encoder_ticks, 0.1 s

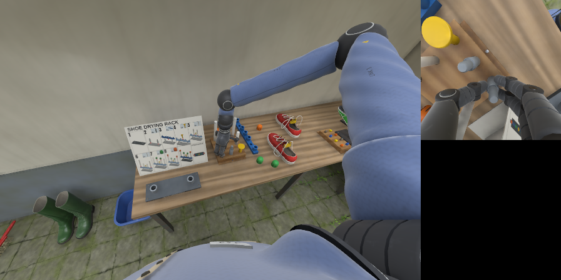R joints 103 35 -125 116 -61 -3 26, 652 -180 77, 0 0 -100, -78 63 0, 11, tips 0 -17 176, 15 15 177, -15 18 178. Torso joints 716. Base. Head -10 47. Camera 135 -19 770, 66 -11 -74, -17 -99 0
3219,2450,626,3373,1357,2019,2346,11,0,-17,176,15,15,177,-15,18,178,716,0,0,2048,1938,2587

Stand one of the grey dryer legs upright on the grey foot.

3220,2450,627,3373,1356,2020,2347,1,0,13,160,15,-6,168,-15,-8,167,716,0,0,2048,1938,2587
